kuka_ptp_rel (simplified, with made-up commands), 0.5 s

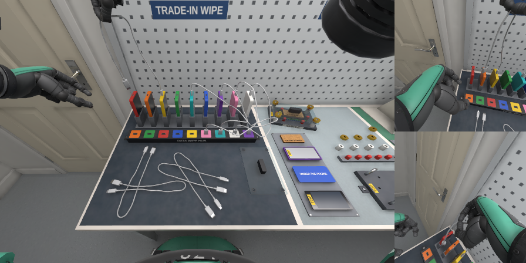R joints 121 -1 -91 60 102 -51 35, 540 225 410, 2 35 -94, 80 56 22, 0, tips 17 38 107, 19 51 108, 7 45 63, -10 43 56, -22 42 51. L joints 108 101 -90 135 74 -56 80, 441 296 263, 28 -51 -81, -88 -47 0, 26, tips 15 -19 124, 15 -75 125, 6 -44 74, -10 -40 66, -21 -39 59. Torso joints 285. Base. Head 0 43. Camera 118 0 488, 67 0 -74, 0 -100 0

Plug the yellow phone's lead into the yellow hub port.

R: PTP_REL {A1 -0.09, A2 -0.04, A3 0.03, A4 0.37, A5 0.67, A6 -1.13, A7 8.34}
R: GRIP(0.1)
L: PTP_REL {A1 -0.03, A2 -0.01, A3 0.00, A4 0.03, A5 -0.05, A6 0.00, A7 0.06}
